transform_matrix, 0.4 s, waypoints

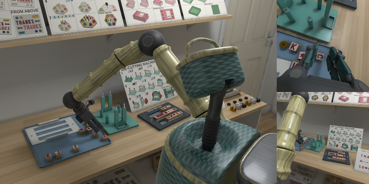R 743 -122 77, -13 -52 -85, -97 25 0, 36. Camera -225 672 914, 58 -68 -45, -75 -66 3
matrix: -0.208 -0.969 -0.134 0.743 -0.819 0.247 -0.517 -0.122 0.534 0.003 -0.845 0.077; gripper: 0.036

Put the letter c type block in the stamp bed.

matrix: -0.207 -0.969 -0.134 0.743 -0.819 0.247 -0.517 -0.122 0.534 0.003 -0.845 0.046
